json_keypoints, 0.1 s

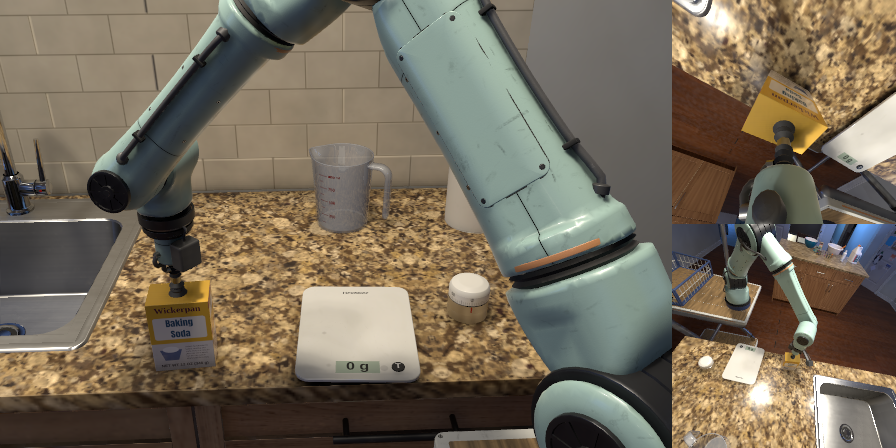R 677 -446 111, 0 0 -100, -67 -74 0, 0. Camera 495 257 588, -4 -88 -47, -100 5 0
{"arm": {"points": [676.7, -446.2, 230.8, 683.4, -438.6, 110.8, 670.0, -453.5, 110.8]}}

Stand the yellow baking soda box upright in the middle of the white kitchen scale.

{"arm": {"points": [676.5, -445.8, 234.7, 683.2, -438.2, 114.7, 669.8, -453.1, 114.7]}}
